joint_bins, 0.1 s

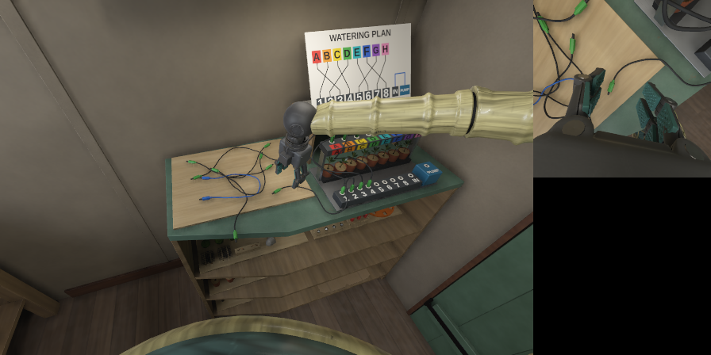R joints 105 26 72 109 89 70 119, 700 51 983, 18 7 -98, -57 -81 -16, 63. Torso joints 668. Base. Camera 130 16 1520, 70 14 -70, 20 -98 0

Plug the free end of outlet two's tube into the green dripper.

125 122 128 118 137 132 128 144 128 128 128 128
